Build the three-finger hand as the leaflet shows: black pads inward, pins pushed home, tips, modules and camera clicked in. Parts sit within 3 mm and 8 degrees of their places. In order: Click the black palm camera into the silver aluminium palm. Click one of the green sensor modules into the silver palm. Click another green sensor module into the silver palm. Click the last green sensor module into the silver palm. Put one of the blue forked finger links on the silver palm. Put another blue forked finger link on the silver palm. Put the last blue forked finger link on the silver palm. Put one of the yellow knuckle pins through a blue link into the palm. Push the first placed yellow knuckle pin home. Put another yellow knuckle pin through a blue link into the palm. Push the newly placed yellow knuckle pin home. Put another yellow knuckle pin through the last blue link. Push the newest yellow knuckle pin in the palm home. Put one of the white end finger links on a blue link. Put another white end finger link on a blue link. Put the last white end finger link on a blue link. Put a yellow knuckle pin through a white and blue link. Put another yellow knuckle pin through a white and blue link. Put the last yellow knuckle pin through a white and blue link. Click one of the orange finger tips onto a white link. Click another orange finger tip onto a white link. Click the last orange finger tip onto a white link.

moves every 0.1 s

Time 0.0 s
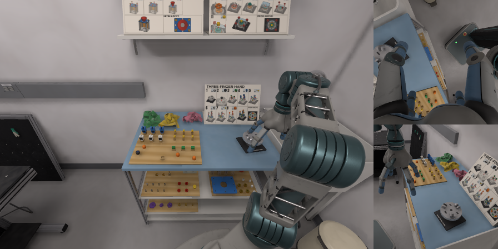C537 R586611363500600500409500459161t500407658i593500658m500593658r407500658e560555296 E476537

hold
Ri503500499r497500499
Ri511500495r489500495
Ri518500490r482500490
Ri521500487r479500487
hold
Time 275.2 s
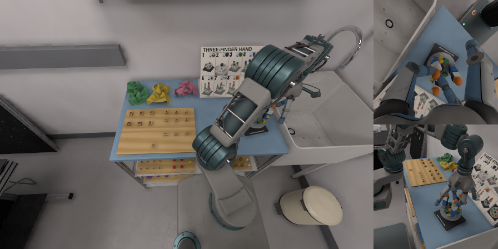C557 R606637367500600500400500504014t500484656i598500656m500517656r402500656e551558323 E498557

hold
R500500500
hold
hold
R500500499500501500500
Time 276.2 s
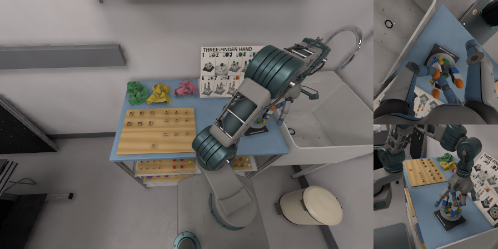C557 R606639367500600500400500505014t500484656i598500656m500517656r402500656e551558323 E498557

R500505500
R500507500
R499508500
R499508500
R500506500m500473483r501500500
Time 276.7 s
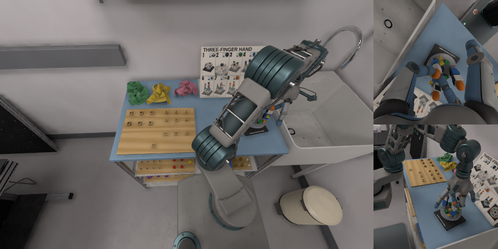C557 R606641367501600501400501505014t500484656i598500656m500517656r402500656e551558323 E498557

hold
R500505500
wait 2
R500503500t500508496m500485492
R500501500t500501500m500501500
Rt500498500m500502500
R500501500t500496500m500504500
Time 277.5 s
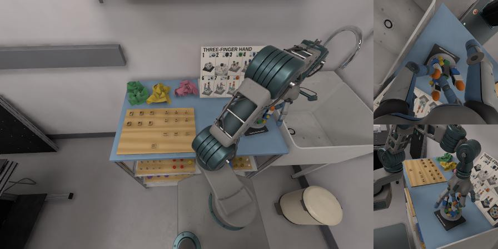C557 R606640367501600500400500505018t500483656i598500656m500520657r403500656e551558323 E498557

Rt500488500i507500496m500510500r492500496
R500499500t500473500i515500491m500526500r483500490
R500490500t500475501i516500490m500524501r482500489
R500481501t500484501i516500489m500516501r483500488
R496475504500496500500i513500490r487500491
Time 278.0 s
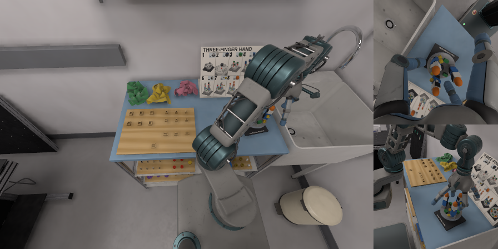C557 R606635367501600500400501504069t500455657i615500645m500544657r384500644e550557322 E498557

R491473508500490500500i510500492r492500494
R482473517500482500500r495500496
R474476524500475500500i504500497
R472481526500474501500r498500498
R475486523500477501500
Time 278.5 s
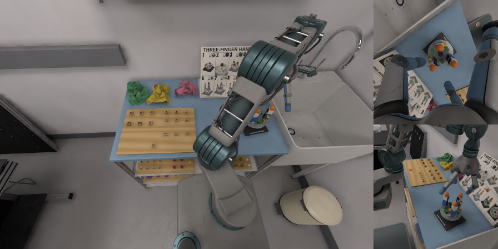C557 R595623377500600500405500468070t500455657i624500638m500544658r377500639e546555324 E498557

R481492517500485501500
R487497512500491500500
R493500506
hold
hold
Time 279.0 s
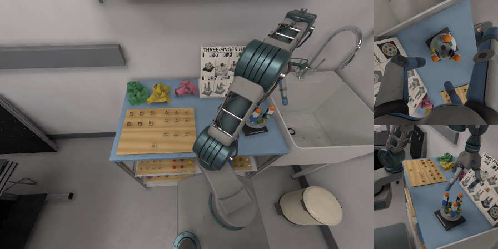C557 R590622381500600500410500457070t500455657i624500638m500544658r376500638e544556325 E498557

hold
hold
hold
hold
hold
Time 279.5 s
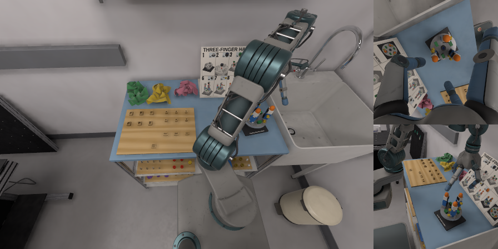C557 R590622381500600500410500457070t500455657i624500638m500544658r376500638e544556325 E498557

hold
hold
hold
hold
hold
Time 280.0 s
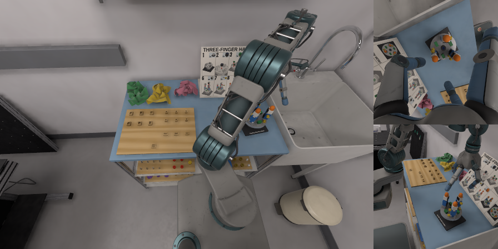C557 R590622381500600500410500457070t500455657i624500638m500544658r376500638e544556325 E498557

done
